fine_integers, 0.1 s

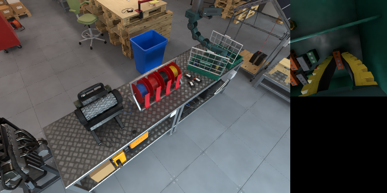R 542 52 16, 0 0 -100, -36 93 0, 13. Base. Camera 1219 -1756 1492, -49 37 -79, 61 79 0
54182,5206,1559,5774,-30874,12,1263,0,0,0

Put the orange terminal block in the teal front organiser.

54162,5201,1474,5777,-30886,7,3763,-2,1,-1
